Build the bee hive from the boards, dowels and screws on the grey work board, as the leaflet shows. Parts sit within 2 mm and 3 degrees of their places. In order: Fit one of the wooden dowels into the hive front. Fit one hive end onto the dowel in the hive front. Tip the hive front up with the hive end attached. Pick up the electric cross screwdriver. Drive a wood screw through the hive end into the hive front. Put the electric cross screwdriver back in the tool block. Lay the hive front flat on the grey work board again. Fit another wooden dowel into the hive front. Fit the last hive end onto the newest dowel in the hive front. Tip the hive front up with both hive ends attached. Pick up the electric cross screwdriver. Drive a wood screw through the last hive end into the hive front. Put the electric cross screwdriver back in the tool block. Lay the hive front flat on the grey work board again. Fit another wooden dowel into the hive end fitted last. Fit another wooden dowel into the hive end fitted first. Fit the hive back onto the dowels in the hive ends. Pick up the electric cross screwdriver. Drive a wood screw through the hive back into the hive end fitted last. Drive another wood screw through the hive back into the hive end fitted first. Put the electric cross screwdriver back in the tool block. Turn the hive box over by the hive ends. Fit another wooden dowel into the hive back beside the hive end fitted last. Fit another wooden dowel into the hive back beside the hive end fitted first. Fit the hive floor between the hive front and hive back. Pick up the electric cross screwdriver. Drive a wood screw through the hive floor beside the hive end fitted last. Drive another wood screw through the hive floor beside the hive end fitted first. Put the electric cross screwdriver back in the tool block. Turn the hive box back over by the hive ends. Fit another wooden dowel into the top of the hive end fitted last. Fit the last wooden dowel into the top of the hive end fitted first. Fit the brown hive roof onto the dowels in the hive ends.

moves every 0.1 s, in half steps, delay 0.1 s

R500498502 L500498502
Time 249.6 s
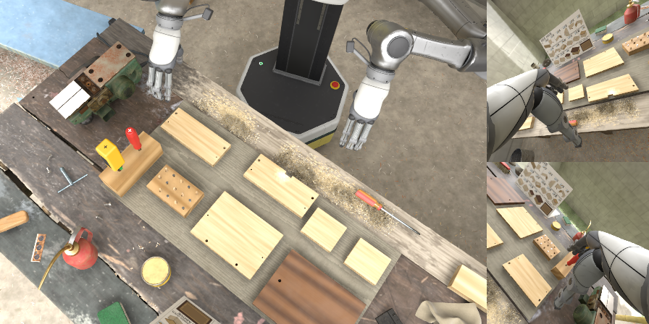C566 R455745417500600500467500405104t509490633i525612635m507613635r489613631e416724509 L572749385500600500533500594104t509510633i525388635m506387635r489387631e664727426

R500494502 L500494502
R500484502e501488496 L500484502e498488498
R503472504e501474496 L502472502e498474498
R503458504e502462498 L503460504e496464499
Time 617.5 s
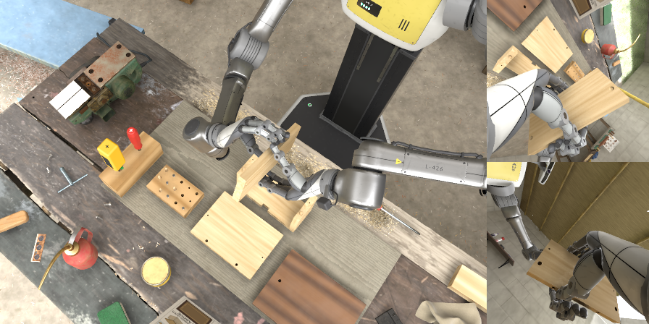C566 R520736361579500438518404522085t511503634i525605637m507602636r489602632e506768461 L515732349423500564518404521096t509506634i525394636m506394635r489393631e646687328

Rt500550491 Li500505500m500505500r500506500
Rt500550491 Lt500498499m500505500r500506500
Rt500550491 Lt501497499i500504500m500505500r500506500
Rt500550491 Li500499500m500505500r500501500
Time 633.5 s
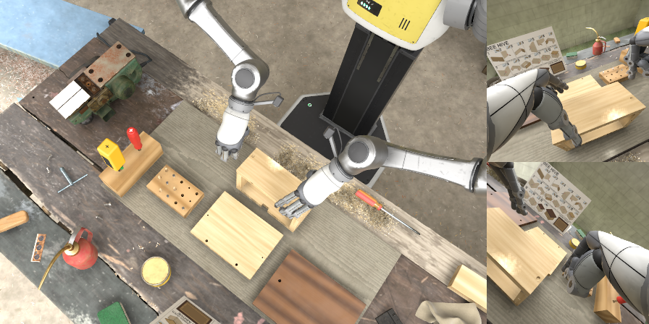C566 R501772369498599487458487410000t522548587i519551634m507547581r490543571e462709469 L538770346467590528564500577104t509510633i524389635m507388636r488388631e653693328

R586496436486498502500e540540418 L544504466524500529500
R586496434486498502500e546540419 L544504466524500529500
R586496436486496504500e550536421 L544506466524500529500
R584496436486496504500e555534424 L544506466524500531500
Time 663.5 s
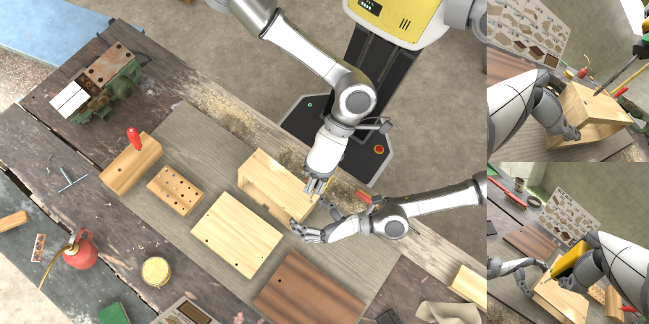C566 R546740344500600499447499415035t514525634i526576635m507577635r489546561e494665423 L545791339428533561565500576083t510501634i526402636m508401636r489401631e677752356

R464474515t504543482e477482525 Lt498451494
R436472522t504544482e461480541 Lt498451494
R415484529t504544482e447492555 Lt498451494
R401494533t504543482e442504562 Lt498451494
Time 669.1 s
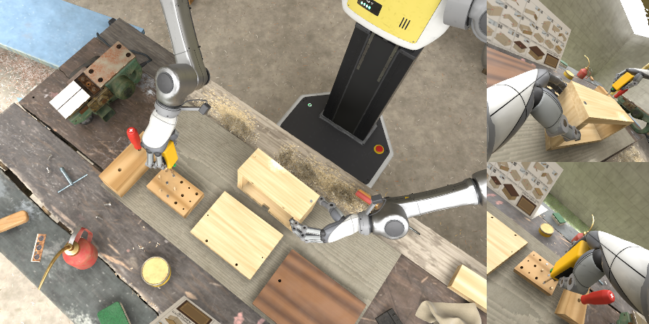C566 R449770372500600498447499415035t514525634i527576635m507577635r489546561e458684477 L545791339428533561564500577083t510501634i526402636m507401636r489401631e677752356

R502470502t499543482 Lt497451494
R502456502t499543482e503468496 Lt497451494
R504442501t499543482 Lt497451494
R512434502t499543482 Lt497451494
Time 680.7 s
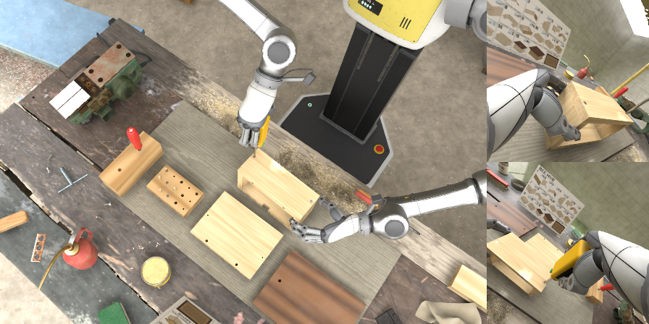C566 R509746377499600498448498415035t514525633i528575635m508577635r489546560e464669463 L545791339428533561564500577083t510501634i526402636m508401636r489401631e677752356

R501468504t505544482 Lt497450494
R503468504t505544482i496476492 Lt497450494
R503478504t505544482 Lt497450494
Rt505544482 Lt497450494
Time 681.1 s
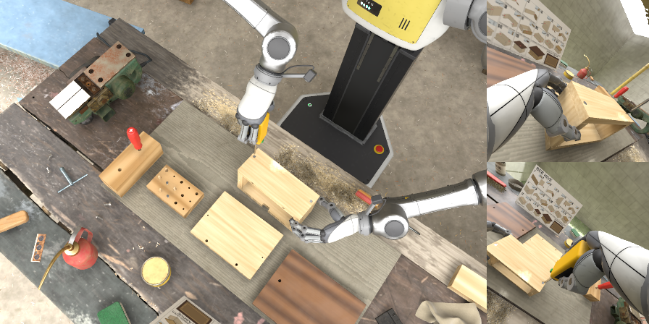C566 R510741377500600499447499415035t514525633i527576635m507577635r489546561e465665463 L545791339428533561564500577083t510501634i526402636m508401636r489401631e677752356

Rt505544482 Lt497450494
Rt505544482 Lt497450494
R501496504t505544482 Lt497450494
Rt505544482 Lt497450494
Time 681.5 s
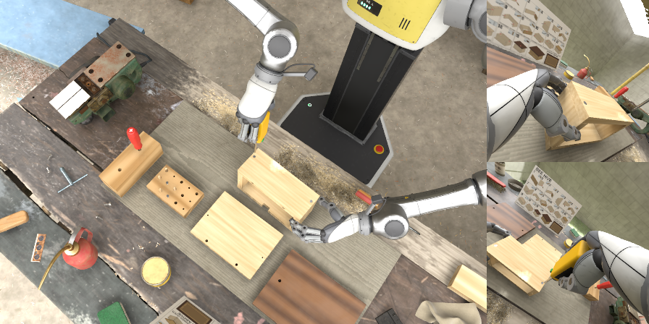C566 R509740377500600499446499416035t514525633i527576635m507577635r489546561e465665463 L545791339428533561564500577083t510501634i526402636m508401636r489401631e677752356

R494494503t504544482 Lt497467499i499518500m500510499r500505500
R472486502t504544482 Lt499492501i500504500m500502500r500501500
R445482499t504544482e492488533 Lt500501500i500499500m500499500r500499500
R421494500t504544482e489496542
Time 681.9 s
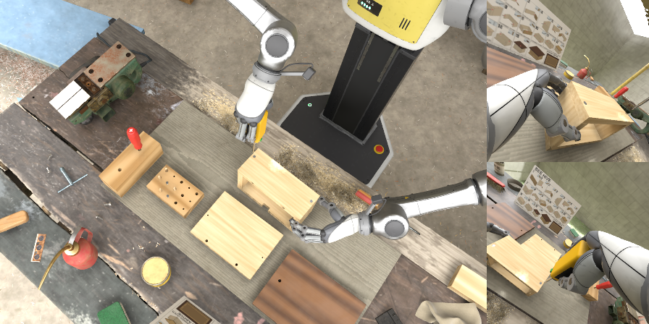C566 R505739377500600499446499416035t514525633i527576635m507577635r489546561e464664468 L545791339428533561564500577086t510503634i526401635m508401636r489400631e677752356

R405508500498502500500t504544482e486510544 Li500499500m500499500r500499500
R399516501t504544482e486514544 Lt500499500i500499500m500499500r500499500
R401516499t504544482 Lt500502500i500497500m500496500r500496500
R403516499t504544482 Lt499505500i499493501m500492500r500491500
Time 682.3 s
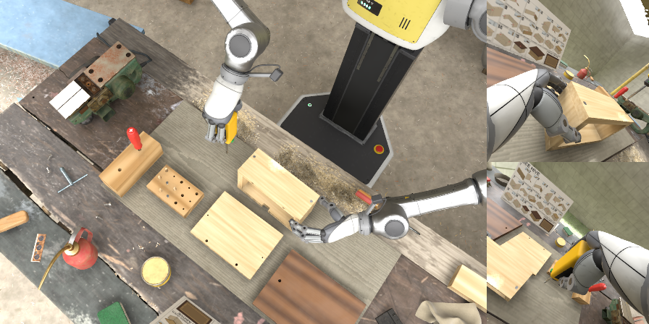C566 R485741376500600499446499416035t514525633i527576635m507577635r489546561e461666477 L545791339427533561564500577089t510504633i526399635m508399636r489399631e677752356

R403516499500502500500t504544482 L506496497t499508499m499490500r500491500
R401516499t504544482 L520490485t499504499i499493499r500493500
R403516499t504544482 L537484473t500501500
R403514499t503543482e497512504 L546482466502496498500t500498500
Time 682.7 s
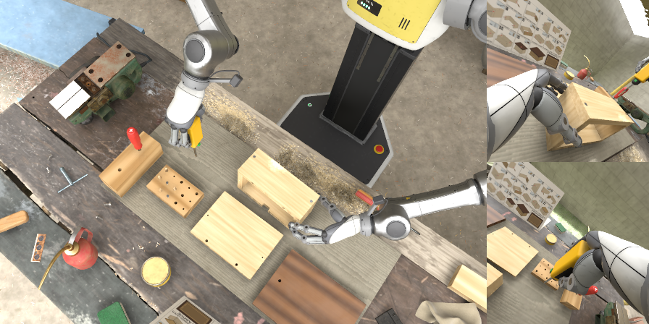C566 R463745375500600500445500416035t514525633i527576635m507577635r489546561e460669482 L548790337427533561564500577104t509511633i525392636m507389636r489389631e680749355

R403514499498502502500t503543482e498512498 L544486464505490495500t500499501
R403514499t503544482e499514490 L531494472511482491500
R403514497498502500500t503544482e500514484 L519502477517474488500
R403514497t503544482e501514478 L514508480518470486500
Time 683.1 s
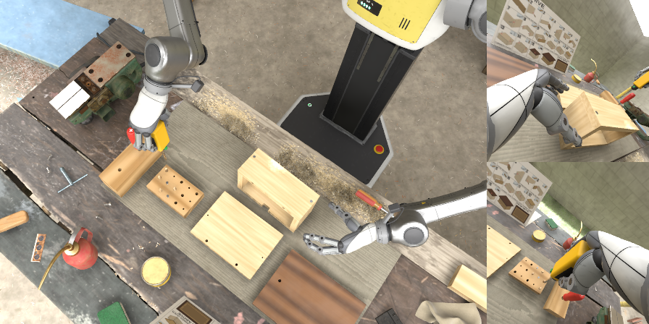C566 R441749374500600500445500417035t514525633i527576635m507577635r489546561e459671481 L555788329423533555556492583103t509510633i525392636m507388636r489388631e686746355

R403514497498502502500t503543482e502518471 L514510482516470484500
R403514497t503543482e504522465 L514508482516470484500
R411518498t503543482e505526459 L514508484516470486500
R429524499t503544482e505530461 L512506482516472486500
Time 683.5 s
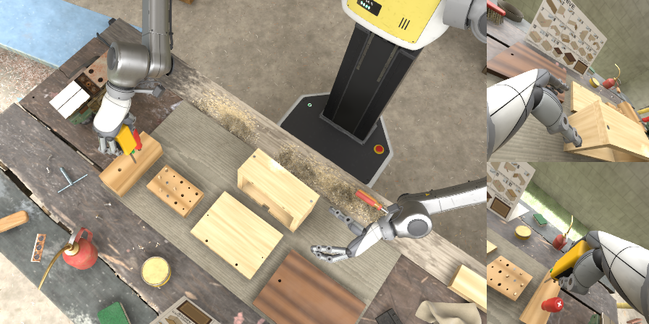C566 R419754373501600499444500417035t514525633i527576635m507577635r489546561e460675475 L558790324416536541534475591103t509509633i525392636m507388636r489388631e689746357

R453528498498502502500t503543482e503534463 L506506487516472486500
R480524499t503543482e503526475 L496506499514474486500e483500490
R498514500t502543482 L483504510511480489500
Rt502543482 L478500517505490493500
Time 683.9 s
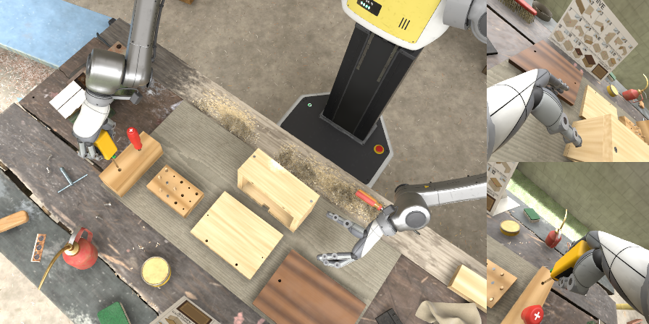C566 R410760373500600499443499418035t514525633i527576635m507577635r489546561e460679471 L558792321413541528512462592103t509509633i525392636m507388636r489388631e687746356

Rt502543482 L482500518
Rt502543482
Rt502543482
Rt502543482 L502498502
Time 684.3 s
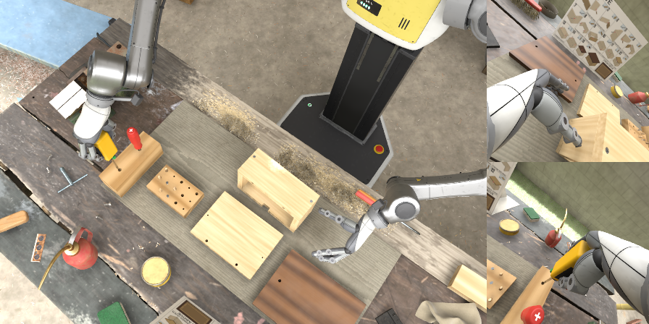C566 R410760373500600498443499418035t514525633i527576635m507576635r489546561e460679471 L555793324414543527509460591103t509509633i525392636m507388636r489388631e685748356

Rt502543482
Rt502543482
Rt502543482
Rt502543482
R504494501t501543482
Rt501543482
Rt501543482
R504496503t501543482
Rt501543482
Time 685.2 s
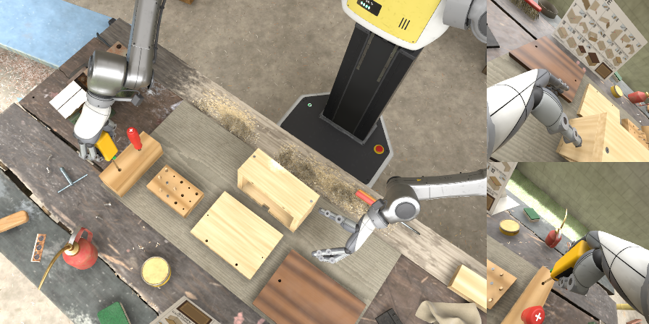C566 R411760373500600498443499418035t514525633i527576635m507576635r489546561e460679471 L555793324414543527509461591103t509509633i525392636m507388636r489388631e685748356

R504500501t501543482
R504504501t501543482
R506508501t501543482
R504510501t501543482
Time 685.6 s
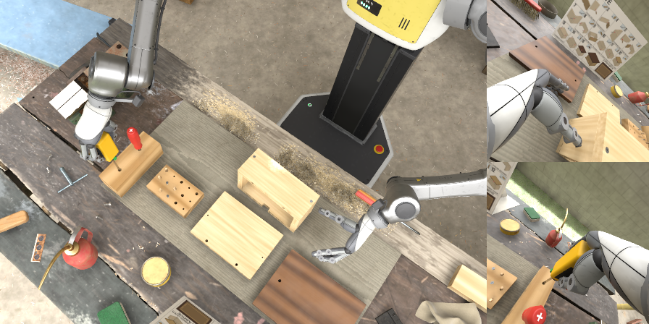C566 R411762373500600499443499418035t514525633i527576635m507576635r489546561e460680471 L555793324414543527509461591103t509509633i525392636m507388636r489388631e685748356

R504516501t501543482
R502524502t501543482
R502532502t500543482
R504540503t500543482
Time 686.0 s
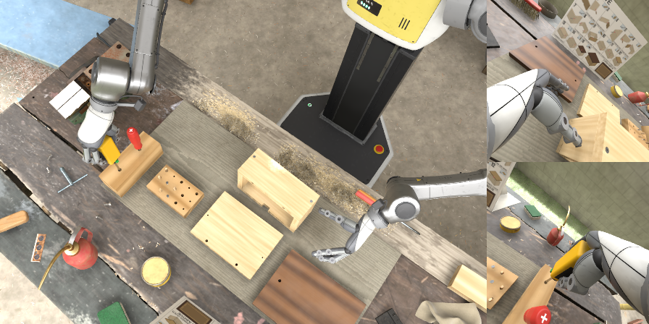C566 R411768372500600499443499418035t514525633i527576635m507576635r489546561e460684470 L555793324414543527509461591103t509509633i525392636m507388636r489388631e685748356

R504538501t500543482
R502534502t500543482
R502526502t500543482
R504520503t500543482e504514485
